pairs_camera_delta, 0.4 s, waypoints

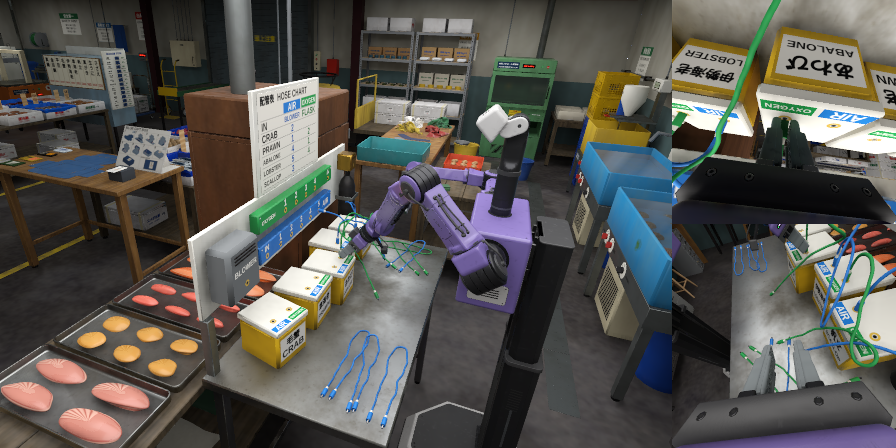R 289 -63 1788, -36 86 -35, -89 -22 39, 28. L 30 110 1546, -64 55 54, -38 39 -84, 12. Base. Camera 929, 3 -90 -43

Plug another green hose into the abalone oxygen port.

R: position x=-1 y=+0 z=+1 rotation rx=+0.0 ry=+0.0 rz=-0.1 | L: position x=-2 y=+12 z=+7 rotation rx=-0.3 ry=+0.3 rz=-0.5 grip=-11 | base forward=+0 left=+0 turn_left=+0.0
